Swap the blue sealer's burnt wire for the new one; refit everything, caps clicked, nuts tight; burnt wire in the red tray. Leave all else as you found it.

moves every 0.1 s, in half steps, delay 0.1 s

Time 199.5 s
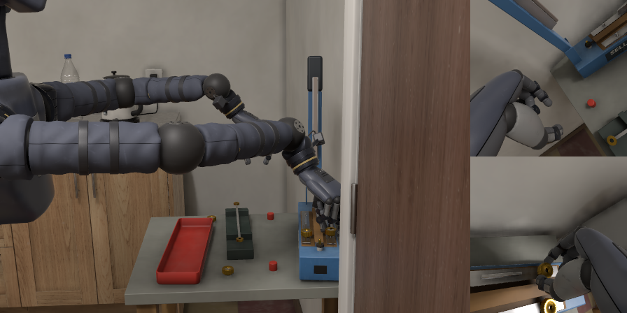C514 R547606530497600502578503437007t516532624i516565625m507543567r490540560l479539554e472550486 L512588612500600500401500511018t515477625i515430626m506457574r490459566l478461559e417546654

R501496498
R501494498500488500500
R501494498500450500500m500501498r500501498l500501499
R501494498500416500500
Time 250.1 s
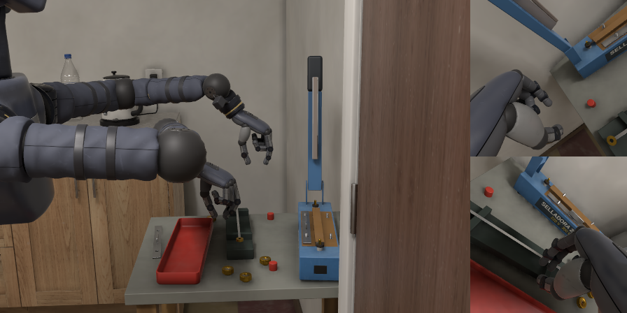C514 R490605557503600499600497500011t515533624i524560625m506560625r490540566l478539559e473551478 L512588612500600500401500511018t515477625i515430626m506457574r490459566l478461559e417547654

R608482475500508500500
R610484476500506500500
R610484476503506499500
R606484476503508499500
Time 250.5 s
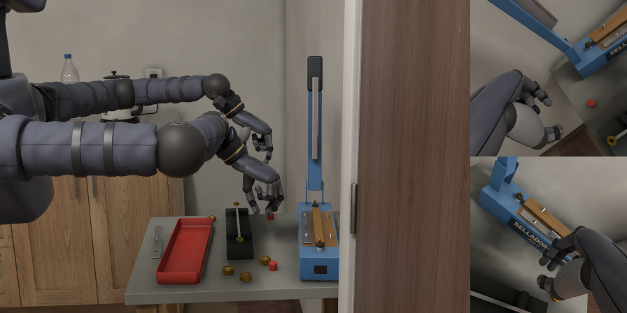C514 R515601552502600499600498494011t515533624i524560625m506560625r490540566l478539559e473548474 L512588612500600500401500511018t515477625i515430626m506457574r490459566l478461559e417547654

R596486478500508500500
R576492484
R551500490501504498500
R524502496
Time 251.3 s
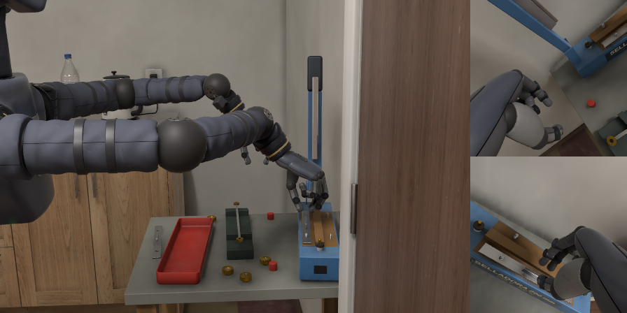C514 R536599547502600500599498489011t515533624i524560625m506560625r490540566l478539559e473546478 L512588612500600500401500511018t515477625i515430626m506457574r490459566l478461559e417547654

R499536502
R499536502
R500526500
R498514499
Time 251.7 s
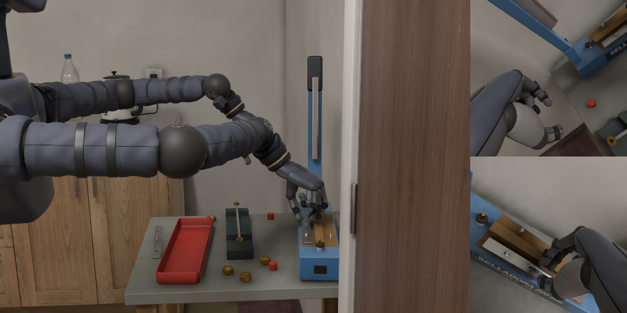C514 R536606547502600500599498489011t515533624i524560625m506560625r490540566l478539559e473549478 L512588612500600500401500511018t515477625i515430626m506457574r490459566l478461559e417547654

hold
R500500500
hold
R500500500t500504500i500496500m500496500
Rt500505500i500495500
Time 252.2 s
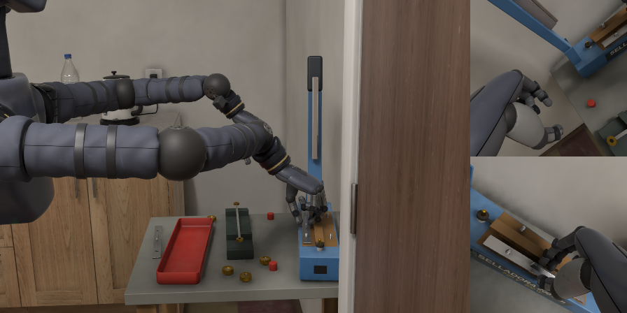C514 R536607547502600500599498489011t515534624i524560625m506560625r490540566l478539559e473550478 L512588612500600500401500511018t515477625i515430626m506457574r490459566l478461559e417547654

Ri500495500m500495500
Rt500505500i500494500m500495500
Rt500504500i500494500m500495500
Rt501502499i500498499m500499499
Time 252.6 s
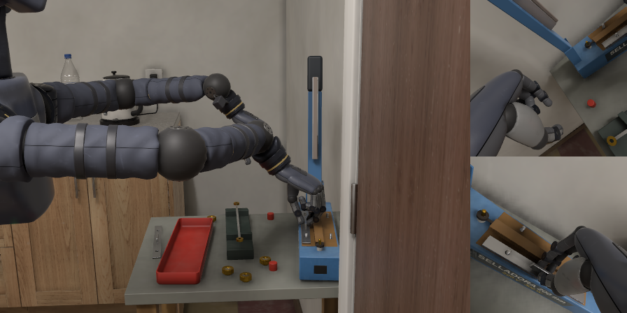C514 R536607547502600500599498489001t515538625i524554626m506555626r490540566l478539559e473550478 L512588612500600500401500511018t515477625i515430626m506457574r490459566l478461559e417547654

Rt501507497i499497498m500498498r500500499l501500499
Rt501512495i498495497m499496497r500500497l501500497
Rt501513495m499495497
Ri498494498r500500497
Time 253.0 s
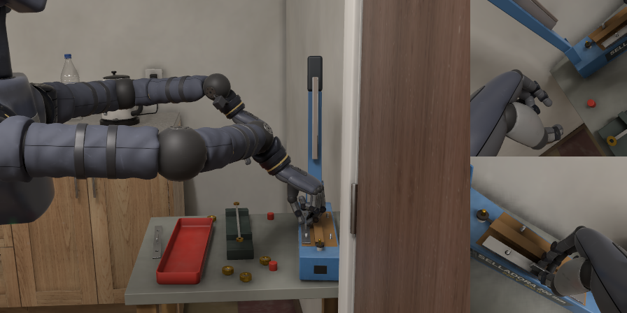C514 R536607547502600500599498489000t515539624i524554626m506554625r490540564l479539557e473550478 L512588612500600500401500511018t515477625i515430626m506457574r490459566l478461559e417547654

Ri498493497m500494497r500500497l501501498
Rl501501498
Rr500500497l500501498
R500490500
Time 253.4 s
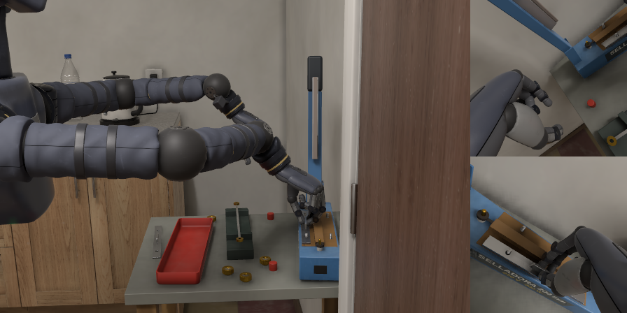C514 R536607547502600500599498489000t515540624i523554625m506554625r490540561l479540555e473550478 L512588612500600500401500511018t515477625i515430626m506457574r490459566l478461559e417547654

R500482500r500501497l500500498
R498476499
R498474499i499494498r500501498l500501498
R498470499
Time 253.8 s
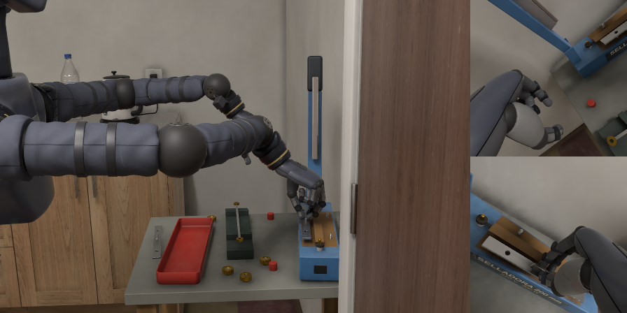C514 R536603547502600500599498489000t515539624i523554625m506554625r491541558l479540553e473549478 L512588612500600500401500511018t515477625i515430626m506457574r490459566l478461559e417547654

R495470496500496500500r499501499l500501499e501490487
R478480481500480500500e502498453
R457492465500460500500
R434506447500442500500r500501499l500500499
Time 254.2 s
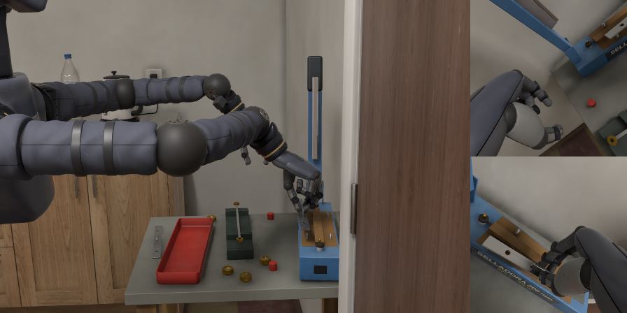C514 R534598546502600500600498495000t515540624i524554626m506554625r490542557l478542552e473547473 L512588613500600500401500511018t515477625i515430626m506457574r490459566l478461559e417547654

R418518434499430502500
R415520432499424502500
R414522434499422502500
R417528437501424503500
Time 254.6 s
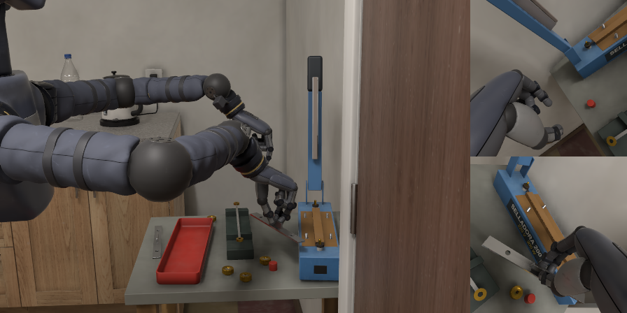C514 R515602531502600500586498550000t515540624i524554625m506554625r490543556l478542551e469548445 L512588612500600500401500511018t515477625i515430626m506457574r490459566l478461559e417546654

R427534444502434501500
R454542466502460501500
R484544488501484503500
R496530498
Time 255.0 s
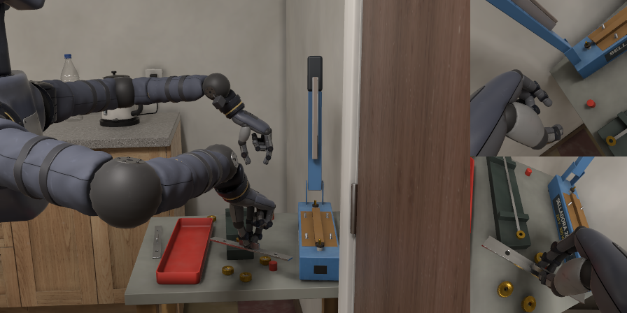C514 R502610521502600502560498580000t515540624i524554625m506554625r490543556l478542551e460551427 L512588612500600500401500511018t515477625i515430626m506457574r490459566l478461559e417546654

R499510502
hold
hold
hold
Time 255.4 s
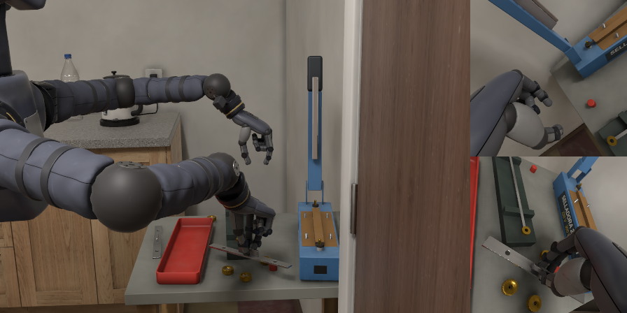C514 R502612521501600501560498580000t515540624i524554625m506554625r490543556l478542551e460552426 L512588612500600500401500511018t515477625i515430626m506457574r490459566l478461559e417546654

hold
R502498501
hold
hold
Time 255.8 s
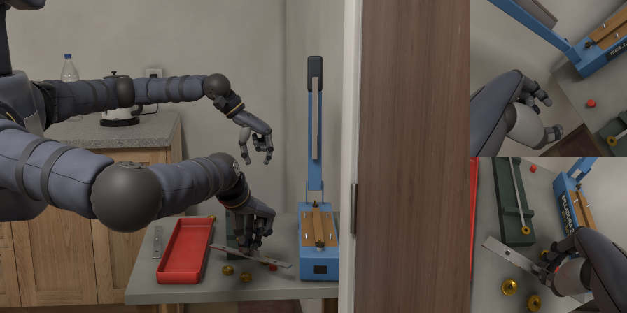C514 R502612521501600501560498580000t515540624i524554625m506554625r490543556l478542551e460552427 L512588612500600500401500511018t515477625i515430626m506457574r490459566l478461559e417546654

R500498500
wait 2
R499512502498500499500 Le503508499
R499526502
R497532501
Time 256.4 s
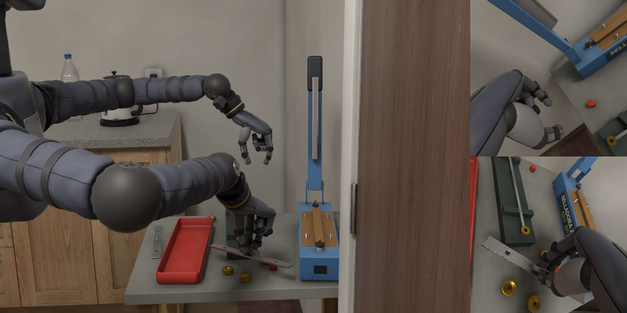C514 R503612521501600501560498580000t515540624i524554625m506554625r490543556l478542551e460553427 L512588612500600500401500511018t515477625i515430626m506457574r490459566l478461559e417547654

R500528500
R498526499
R500518500
hold
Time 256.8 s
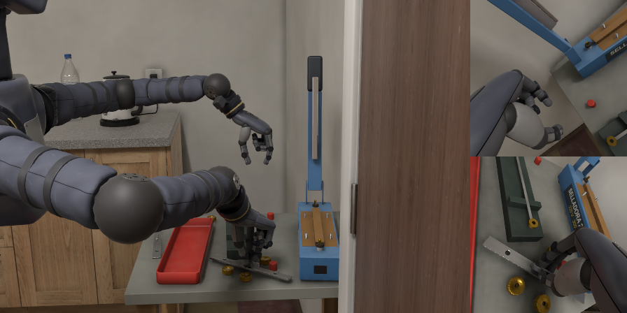C514 R502620522501600501560499580000t515540624i524554625m506554625r490543556l478542551e460557428 L512588612500600500401500511018t515477625i515430626m506457574r490459566l478461559e417547654

R500502500
hold
hold
hold
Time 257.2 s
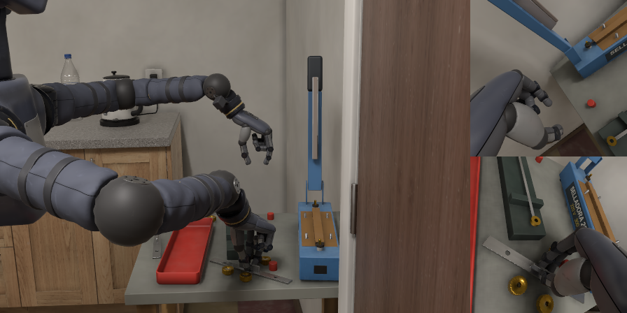C514 R502621522501600501560499580000t515540624i524554625m506554625r490543556l478542551e460558428 L512588612500600500401500511018t515477625i515430626m506457574r490459566l478461559e417547654

Rt501508498i499495498m500496499
Rt500503499i500498499m500499499
Rt500499500i500501500m500501500
Rt500498500i500503500m500502500
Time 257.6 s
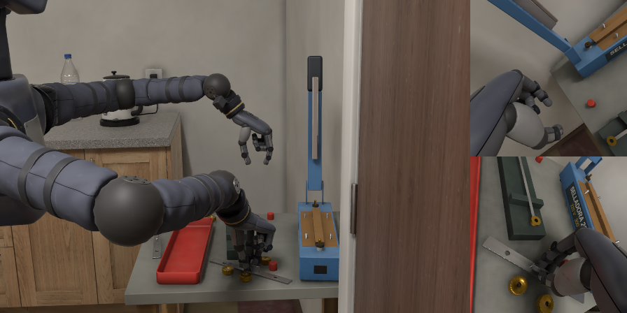C514 R502621522501600501560499580000t515539624i524554625m507554625r490543556l478542551e460558428 L512588612500600500401500511018t515477625i515430626m506457574r490459566l478461559e417547654

Rt500497500i500504500m500503500
Rt500496500i500505500m500504500
Rt500488500i500513500m500512500r500500503l500499504
Ri500511500m500511500r500499504l500499503
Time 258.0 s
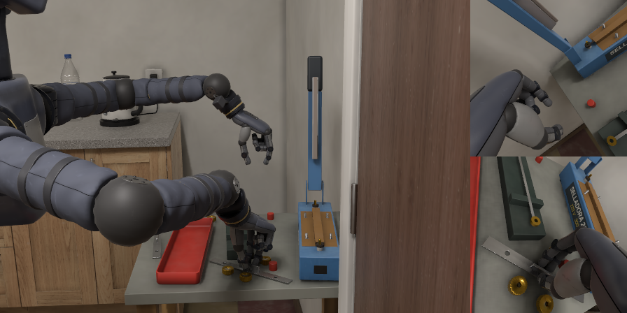C514 R502621522501600501560499580009t514535624i524559625m507558625r490543556l478541551e460558428 L512588612500600500401500511018t515477625i515430626m506457574r490459566l478461559e417547654

Rr500498507l501498506
Rr500499504l500500503
Rr500500504l500500503
Rr500500502l500500502
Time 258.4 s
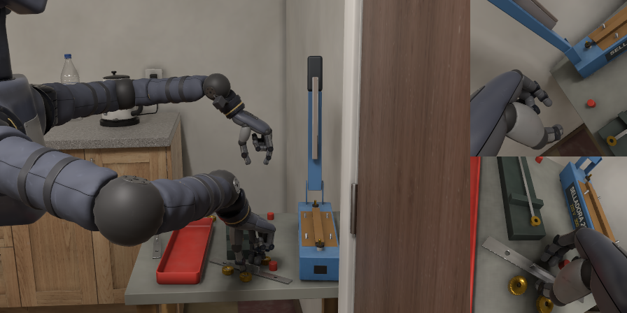C514 R502621522501600501560499580028t514525624i524569625m507568625r490541563l478540557e460558428 L512588612500600500401500511018t515477625i515430626m506457574r490459566l478461559e417547654

R498496499r500500502
R500478500r500500502
R505456503500504500500r500500502l501500501
R529444518500522500500r500499501
R556442537500542500500r500499501
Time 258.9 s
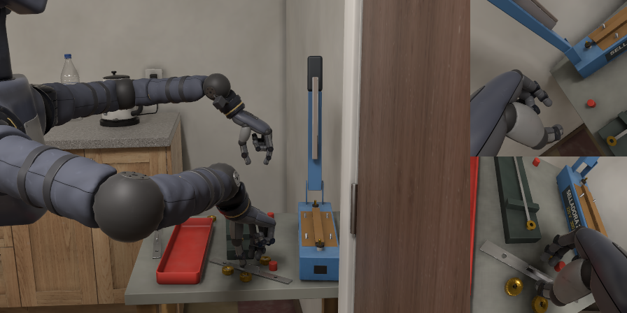C514 R503616522501600501561499579029t514525624i524569625m507568625r490541565l478540558e460555428 L512588612500600500401500511018t515477625i515430626m506457574r490459566l478461559e417547654

R574454550500556500500l500499501
R587466556500564500500
R590472557500568500500
R591470555499568497500
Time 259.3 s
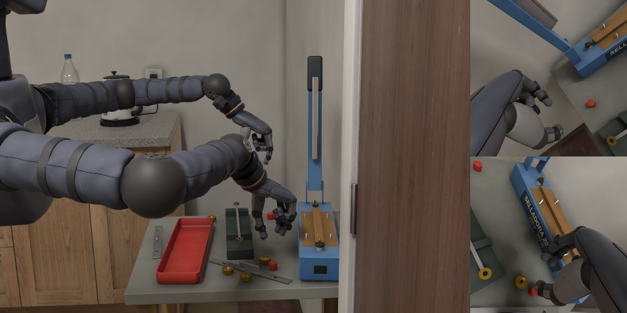C514 R518606532501600500587499550029t514525624i524569625m507568625r490540566l479539560e468552443 L512588612500600500401500511018t515477625i515430626m506457574r490459566l478461559e417547654

R588470554499566497500
R580476550499562497500
R559490538499546497500
R537504524501528498500
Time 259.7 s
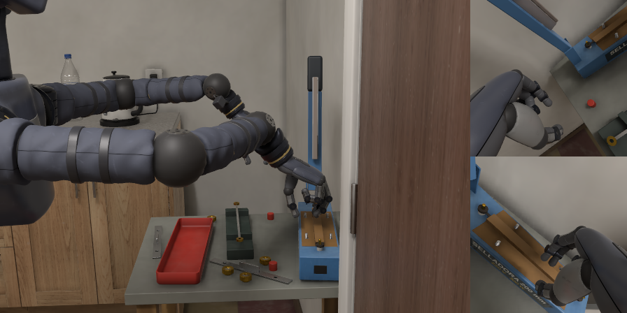C514 R535600542501600500600499508029t514525624i524569625m507568625r490540566l478539560e473549471 L512588612500600500401500511018t515477625i515430626m506457574r490459566l478461559e417547654

R518506508501514498500
hold
R501502498
hold
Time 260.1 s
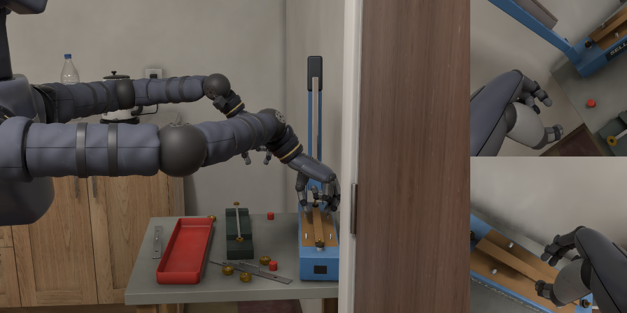C514 R542600547501600500599499489029t514525624i524569625m507568625r490540566l478539560e473549481 L512588612500600500401500511018t515477625i515430626m506457574r490459566l478461559e417547654

R499504502
R500518500
R499534497
R499536497
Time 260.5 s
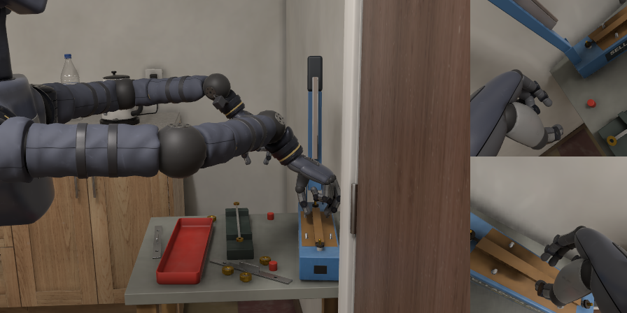C514 R542601547502600500599498489029t514525624i524569625m507568625r490540566l478539560e472550481 L512588612500600500401500511018t515477625i515430626m506457574r490459566l478461559e417547654

R500526500
R499514502
hold
Rt501500500
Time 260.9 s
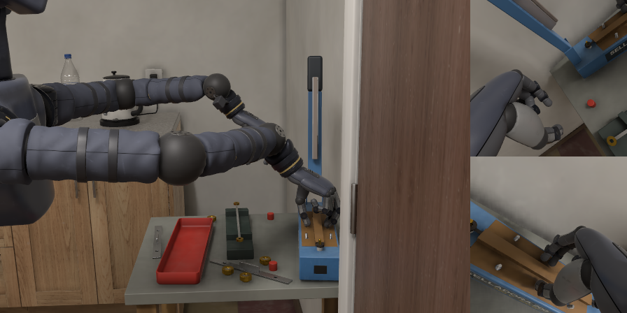C514 R542608546502600500599498489029t514525624i524569625m507568625r490540566l478539560e472553481 L512588612500600500401500511018t515477625i515430626m506457574r490459566l478461559e417547654

hold
Rt501503500i500496500m500496500
Rt501504500i500495500
Ri500495500m500496500
Rt500504500i500495500m500496500
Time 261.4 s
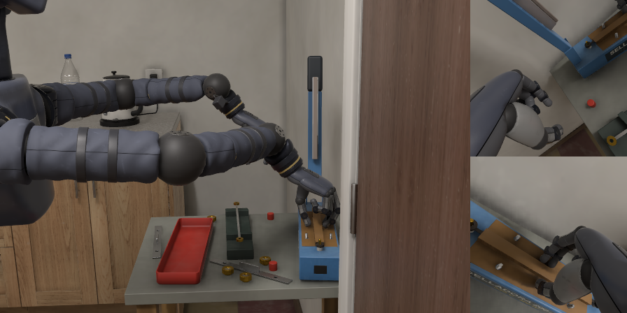C514 R542608546502600500599498489023t515527624i524565625m507565625r490540566l478539560e472553481 L512588612500600500401500511018t515477625i515430626m506457574r490459566l478461559e417547654

Ri500495500m500496500
Rt500503500i500497500m500495500
Rt500503500i500501500m500501500
Rt500501500
Rt500504499i499495499m499497499r500500499l500500499
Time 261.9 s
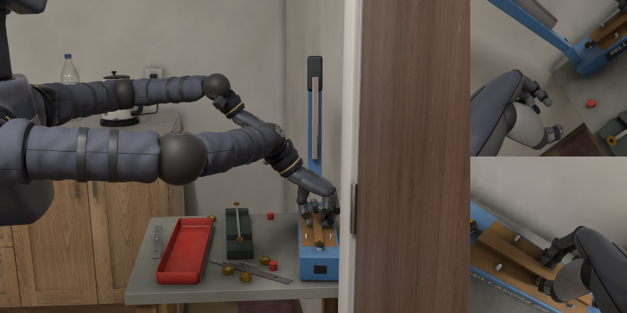C514 R542608546502600500599498489017t515530624i524562626m507562625r490540566l478539560e472553481 L512588612500600500401500511018t515477625i515430626m506457574r490459566l478461559e417547654

Rt501509497i499492498m499494498r500500497l501501498
Rt501513496i499490497m499492497l501501497
Rt501513496i499493498m500494498r500500497
Rt501513496i499493498r500500497l501500498
Rr500500497l500500498
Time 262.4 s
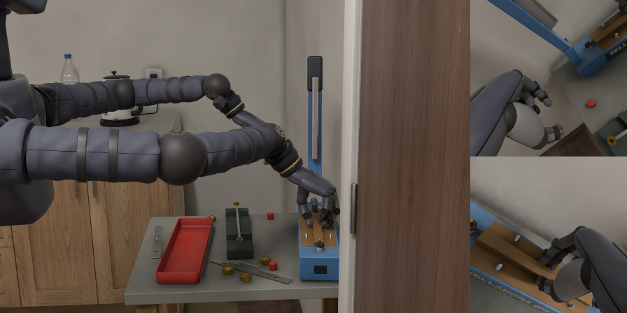C514 R542608546502600500599498489014t515531624i524560625m506560625r490540563l479540557e472553481 L512588612500600500401500511018t515477625i515430626m506457574r490459566l478461559e417547654

Rr500500497l500500498
R500492500
R500484500r500500497l500501498
R500476500
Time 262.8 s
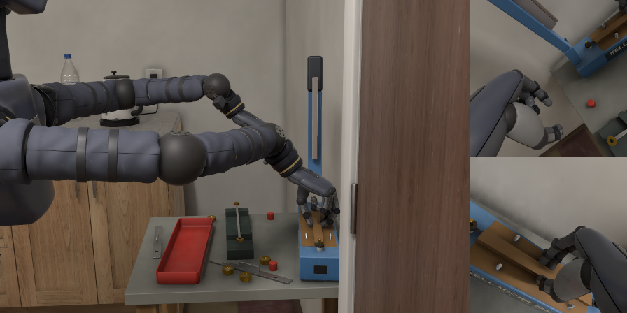C514 R542608546502600500599498489014t515532624i524560626m506561625r490540560l479540555e472553481 L512588612500600500401500511018t515477625i515430626m506457574r490459566l478461559e417547654

R500474500
R500472500r500501498l500501498
R496472500
R481478509
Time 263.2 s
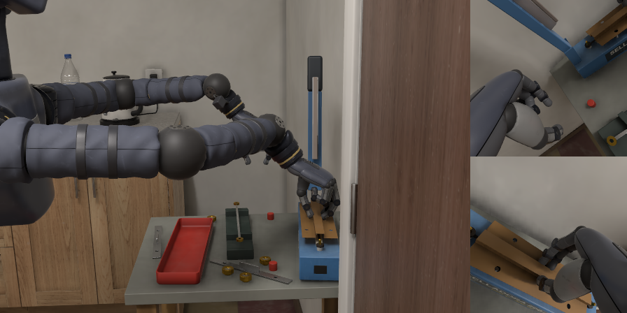C514 R542602547502600500599498489014t515532624i524560626m506561625r490540558l478541553e472550481 L512588612500600500401500511018t515477625i515430626m506457574r490459566l478461559e417547654

R462486520500498500500m500494497r499501499
R439494531500494500500
R424500540500492500500
R423506552500492500500r500502499
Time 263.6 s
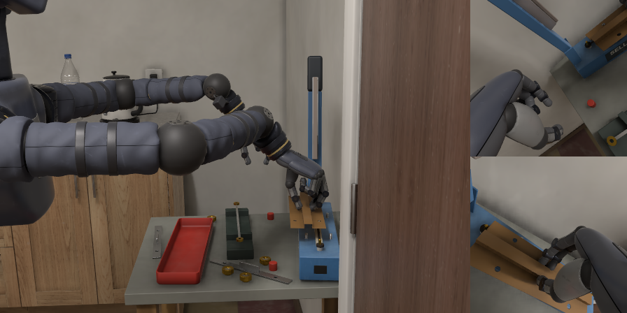C514 R534599551502600500600498491014t515532624i524560626m507561625r490541556l478541551e473548480 L512588612500600500401500511018t515477625i515430626m506457574r490459566l478461559e417547654

R429514562499490502500
R449538553499492502500
R474560537499494502500
R490562517
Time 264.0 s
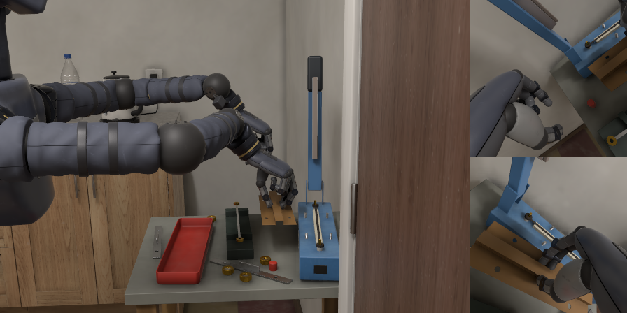C514 R519603563502600500600498497014t515532624i524560626m507561625r490543556l478541551e472550485 L512588612500600500401500511018t515477625i515430626m506457574r490459566l478461559e417547654

R498546504
R501524498
R500506500
hold
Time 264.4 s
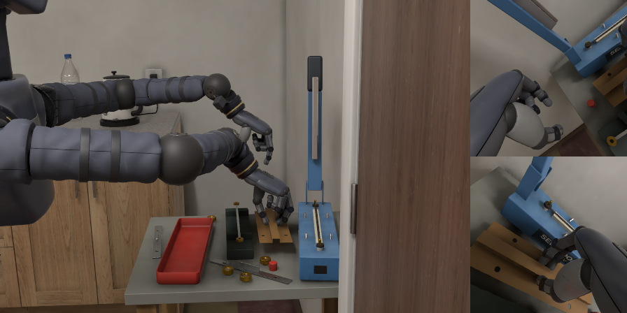C514 R518613565501600500600499499014t515532624i524560626m507561625r490543556l478541551e471555487 L512588612500600500401500511018t515477625i515430626m506457574r490459566l478461559e417547654

hold
R501520498501502498500
R502540496502504496500
R501542498
